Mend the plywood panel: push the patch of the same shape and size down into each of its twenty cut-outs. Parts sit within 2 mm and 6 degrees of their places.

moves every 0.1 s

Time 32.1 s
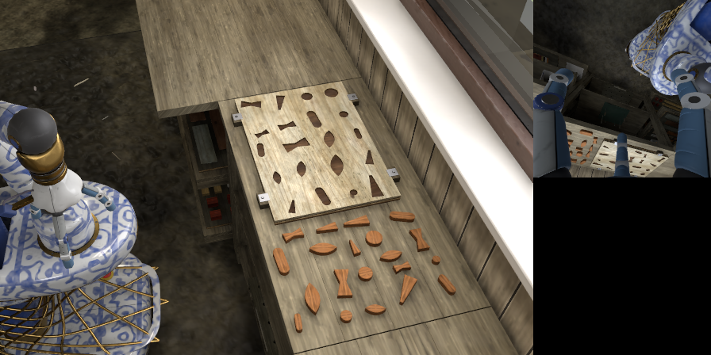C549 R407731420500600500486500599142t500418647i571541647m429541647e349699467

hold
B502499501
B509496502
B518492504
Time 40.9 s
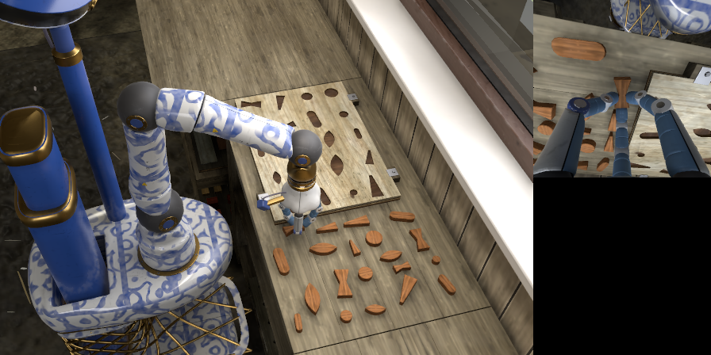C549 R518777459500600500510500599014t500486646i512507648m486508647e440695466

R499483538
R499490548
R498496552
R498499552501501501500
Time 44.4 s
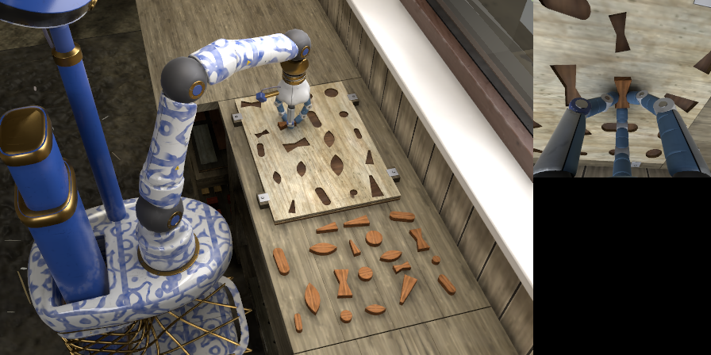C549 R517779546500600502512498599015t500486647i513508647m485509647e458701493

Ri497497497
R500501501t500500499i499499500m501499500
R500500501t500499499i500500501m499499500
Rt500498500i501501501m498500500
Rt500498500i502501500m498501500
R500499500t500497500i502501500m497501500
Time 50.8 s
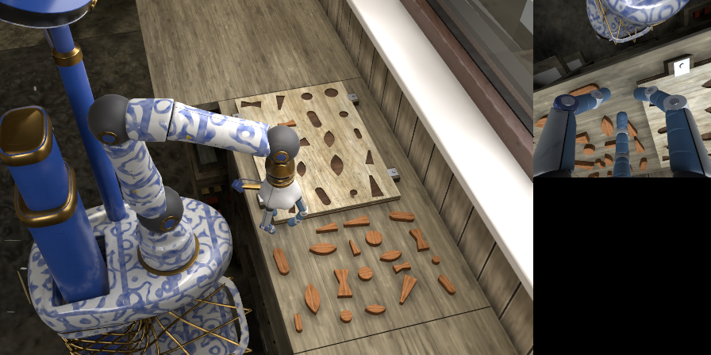C549 R507774454500600502557499582039t500472646i524514646m476514646e428697458

R499509464498508500500
R500511475499507500500
R501510487499506500500
R500508494499505500500
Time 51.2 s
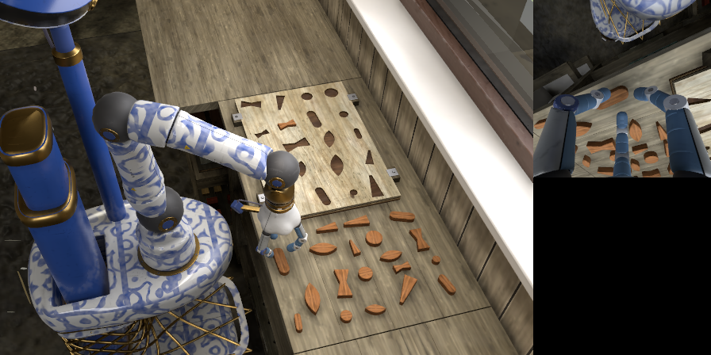C549 R506778442500600501566500575039t500472646i524514646m476514646e430696459

hold
R500501500
hold
hold
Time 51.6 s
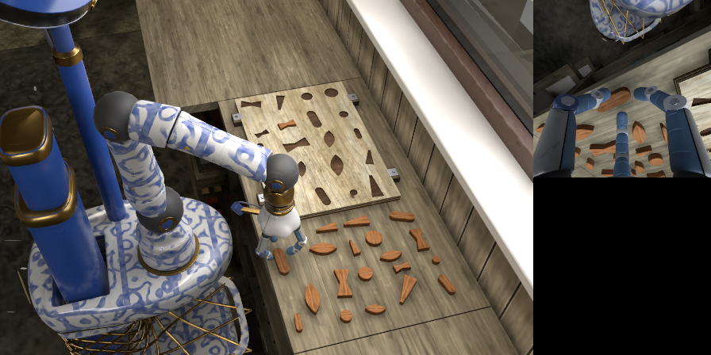C549 R506779442500600500567500574039t500472646i524514646m476514646e430696459

hold
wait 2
R501507500
R501513500
R501511500
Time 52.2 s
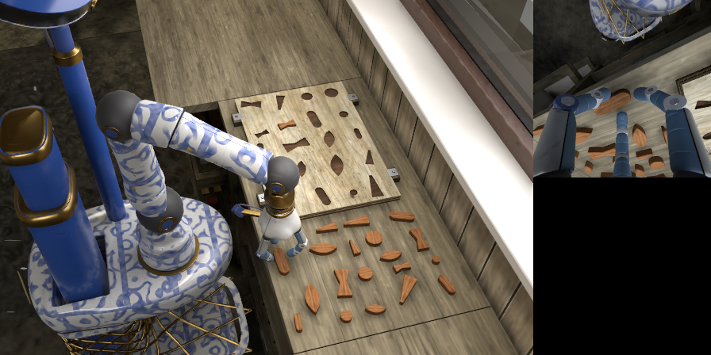C549 R507782442500600500567500574039t500472646i524514646m476514646e432696460

R500506500
R500503500
hold
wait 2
Rt500507500i496498500m506497500
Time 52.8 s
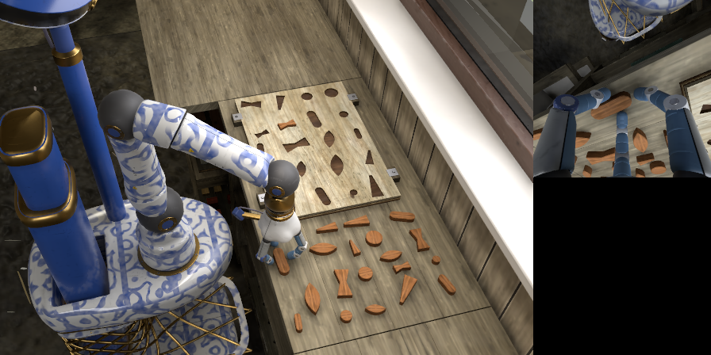C549 R507784442500600500567500574039t500472646i524514646m476514646e432696460

hold
Rt500505500
Ri498499500
Rt500501500m502498500
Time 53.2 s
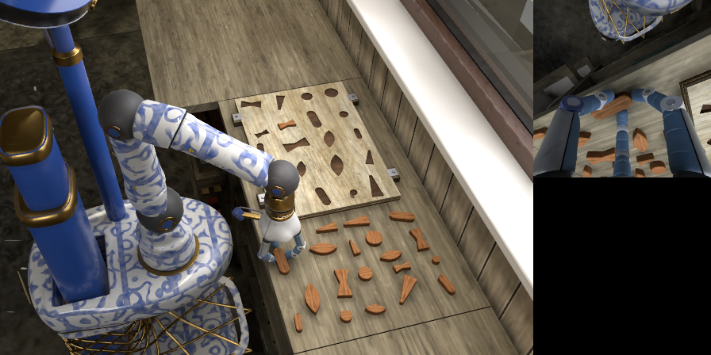C549 R507784442500600500567500574029t500478647i521512646m481512647e432696460

Rt500502500m503497500
hold
Rt500503500m503496499
Rt500503499
Rm503496498
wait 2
R500491500
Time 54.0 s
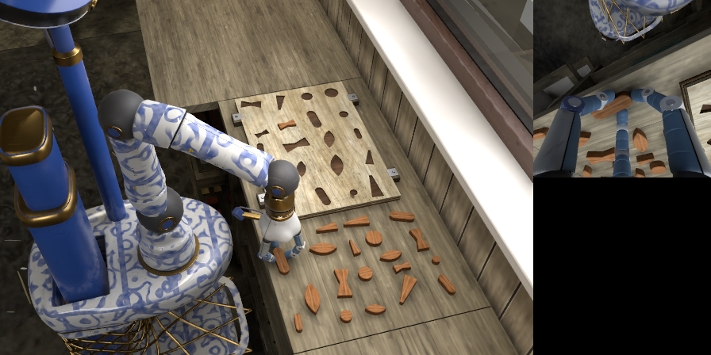C549 R507784442500600500567500574027t500479647i520512646m482511647e432696460

R500481502
R502476512
R505477525
R508483539
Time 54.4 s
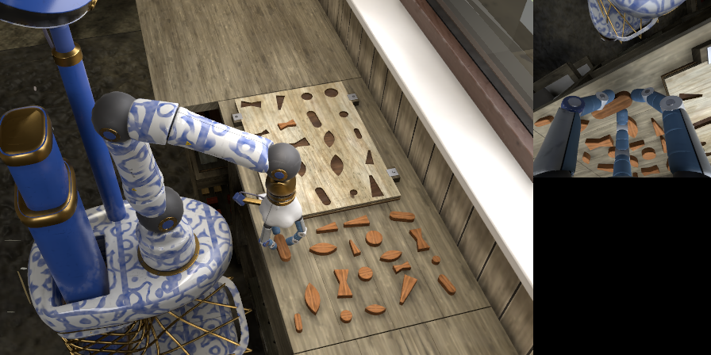C549 R507776446500600500567500574027t500479647i520512646m482511647e429696459

R510490548500499500500
R511496553
R511499554
R511501554
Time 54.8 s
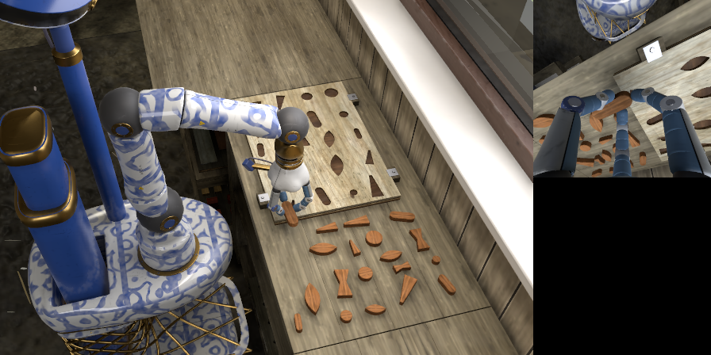C549 R512772466500600499567501574027t500479647i520512646m482511647e433696462

R511501553501499500500
R511501553
R511501554
R511501554
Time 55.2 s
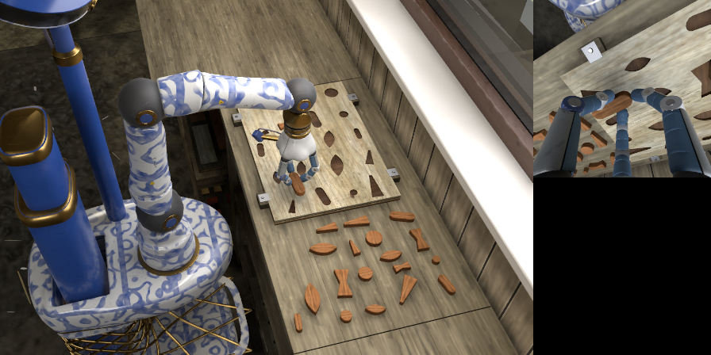C549 R517772492500600499566501575027t500479647i520512646m482511647e442695469

R511501553
R511500553501499500500
R512500554
R512501553
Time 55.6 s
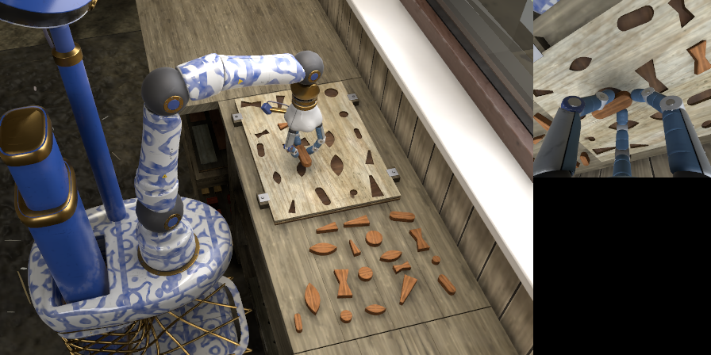C549 R522772516500600499566501575027t500479647i520512646m482511647e452697480

R511501553
R511502553501499499500e520512533
R512502553
R511503550
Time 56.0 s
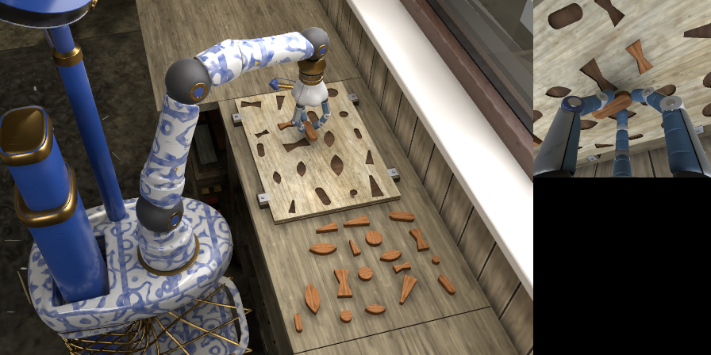C549 R527772539500600499565501576027t500479647i520512646m482511647e461702494

R510505544501499500500
R508508535
R505509526
R503508514
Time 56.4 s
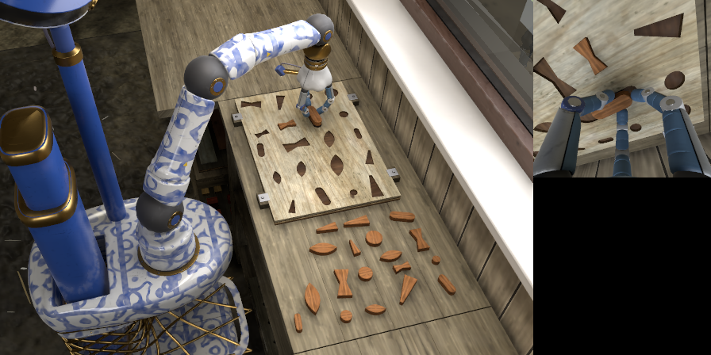C549 R530775555500600499565501576027t500479647i520512646m482511647e468709505

R502507506
hold
R500501500
hold
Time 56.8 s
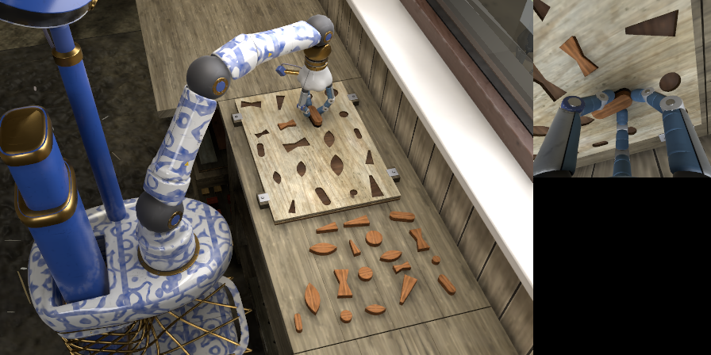C549 R531777556500600500564500576027t500479647i520512646m482511647e468710506

hold
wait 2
R500500500500499500500
hold
hold
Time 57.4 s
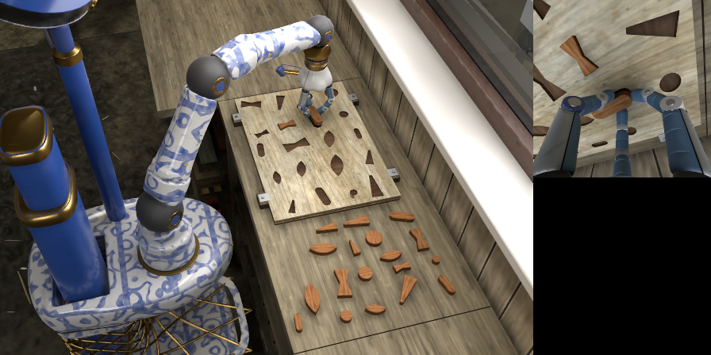C549 R531777556500600500564500577027t500479647i520512646m482511647e468710506

R500502500500501500500
R500504500
R500505500
R500505500
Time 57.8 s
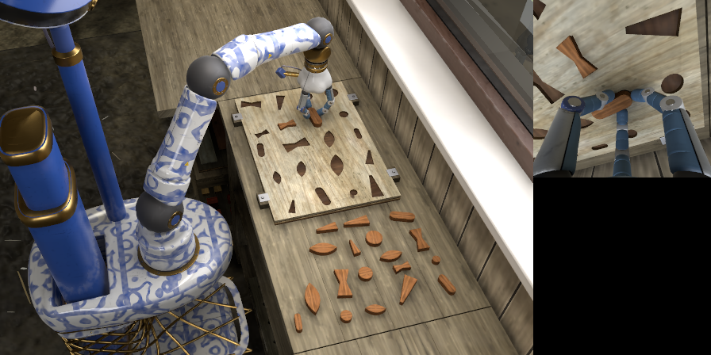C549 R531778556500600500564500576027t500479647i520512646m482511647e468710506

R500504500
R500503500
R500503500
Rt500500499m499500500
hold
Rm498500500
R500502500t500501500
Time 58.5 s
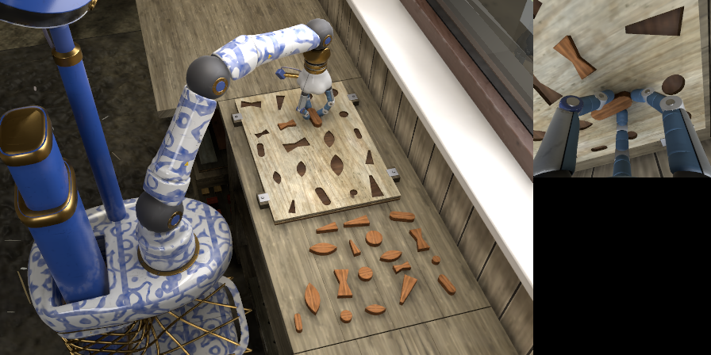C549 R531779556500600500564500576028t500478646i520512646m482510646e468710506

R500501500t500501500m500500501
R500500500t500499500i501500500m500500501
Ri502501500m499500500
R500500500t500498500i503501500m498501500
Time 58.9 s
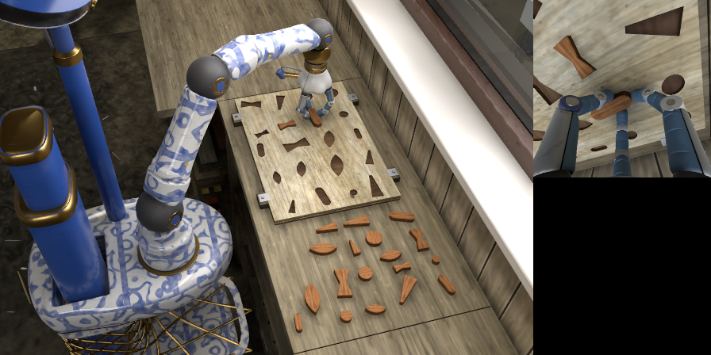C549 R531779556500600500564500576030t500477646i521512646m481511646e468710506

R500499500t500497500i503502500m497502500
R500497500t500496500i503502500m495503500
R500491500t500496500
R500486500m497502500
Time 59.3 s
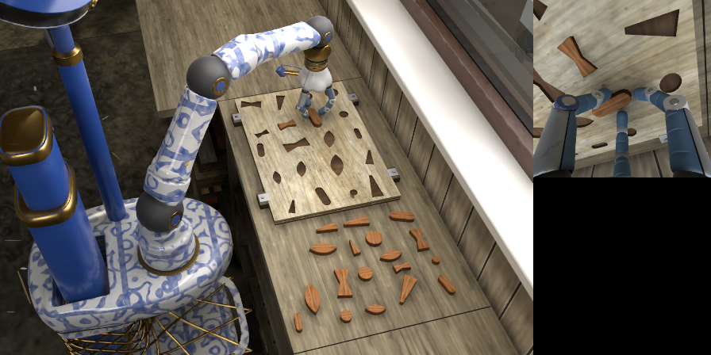C549 R531777556500600500564500576038t500473647i524514646m477513646e468710506

R500489499
hold
hold
hold
R501499498t500505500i496498500m504498500
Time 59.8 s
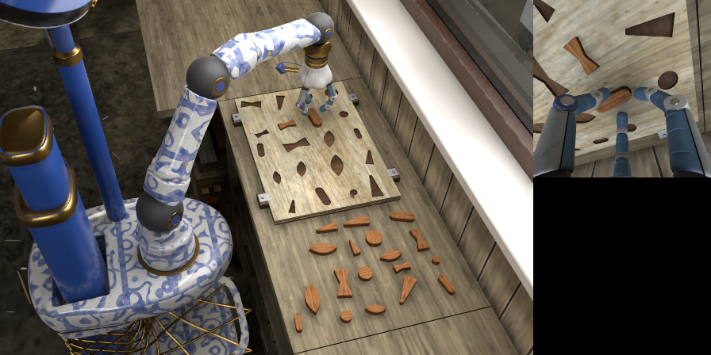C549 R531775556500600500564500576040t500472647i524514646m476514646e468710505

R501498496
R501498495t500505500m504498500
R501499496t500505500i496498500m504497500
R502500496t500505500i496498500m504497500
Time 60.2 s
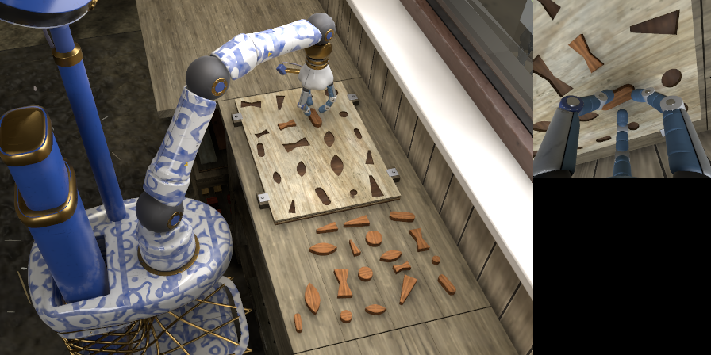C549 R531774555500600500565500576030t500478647i520512646m480512646e468709504

R501500496t500505500i496498500m504497500
R501500496t500505500i496498500m504498500
R501500497t500505500i496498500m504498500
R501500497t500505500i496498500m504498500
